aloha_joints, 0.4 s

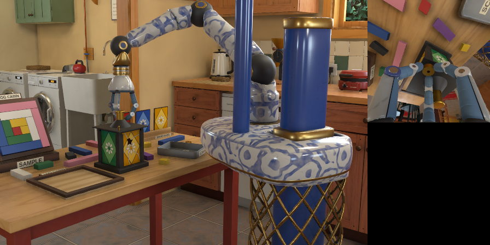R joints -8 52 64 97 -44 63 -116, 345 385 163, -10 5 -99, -93 -35 8, 26, tips 0 -22 145, 17 11 144, -19 11 146. Torso joints 573. Base. Camera -1143 914 441, 87 -46 -19, -46 -89 0
[-0.144, 0.902, 1.110, 1.699, -0.775, 1.091, -2.026, 0.19, 0.000, -0.022, 0.145, 0.017, 0.011, 0.144, -0.019, 0.011, 0.146, 0.573, 0.000, 0.000, 0.000]

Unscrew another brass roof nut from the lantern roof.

[-0.245, 0.781, 0.911, 1.697, -0.584, 1.002, -1.251, 0.22, 0.000, -0.023, 0.146, 0.020, 0.012, 0.146, -0.021, 0.012, 0.147, 0.573, 0.000, 0.000, 0.000]
